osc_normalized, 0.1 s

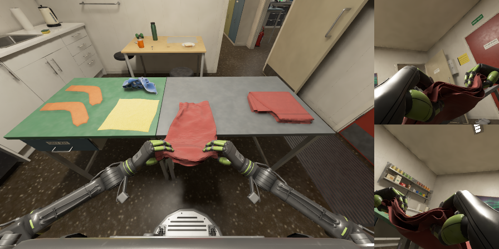R 354 -80 882, 36 85 -39, 41 24 88, 0, tips 14 42 123, 21 56 126, 4 55 125, -13 49 122, -28 51 109. L 353 69 883, 34 -85 -39, -40 25 -88, 2, tips 15 -39 123, 21 -56 125, 4 -56 125, -12 -51 122, -28 -52 109. Base. Head 0 48. Camera 99 0 1328, 67 0 -74, 0 -100 0

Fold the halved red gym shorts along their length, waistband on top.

[-0.013, -0.003, 0.031, -0.001, 0.068, 0.000, 1.00, 0.000, 0.000, 0.000, 0.000, 0.000, 0.000, 0.000, 0.000, 0.000, 0.000, 0.000, 0.000, 0.000, 0.000, 0.000, -0.009, -0.001, 0.033, 0.014, 0.064, -0.001, 0.99, 0.000, 0.000, 0.000, 0.000, 0.000, 0.000, 0.000, 0.000, 0.000, 0.000, 0.000, 0.000, 0.000, 0.000, 0.000, 0.000, 0.000, 0.000, 0.000, 0.000]
